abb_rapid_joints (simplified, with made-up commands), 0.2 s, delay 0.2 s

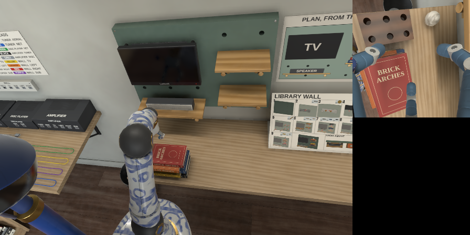R joints 19 15 33 118 13 27 39, 511 146 233, 31 31 -90, 79 -62 6, 88, tips 0 -52 147, 45 26 147, -45 26 147. Torso joints 486. Base. Camera -201 -319 1186, 63 27 -73, 20 -96 -18
MoveAbsJ [19.2,15.4,33.4,118.5,12.8,26.8,38.5], v10, fine, tool0;
g_MoveTo 87.7;
Set_thumb [0.0,-52.3,146.7];
Set_index [44.6,26.0,146.6];
Set_middle [-44.6,25.9,146.6];
Set_torso [486.2];
Set_base [0.0,0.0,0.0];

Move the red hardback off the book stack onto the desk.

MoveAbsJ [14.8,21.8,28.8,110.4,-6.9,43.6,27.0], v200, fine, tool0;
Set_thumb [0.0,-52.2,146.7];
Set_index [44.8,26.1,146.6];
Set_middle [-44.6,25.7,147.0];
Set_base [0.0,-0.2,0.0];
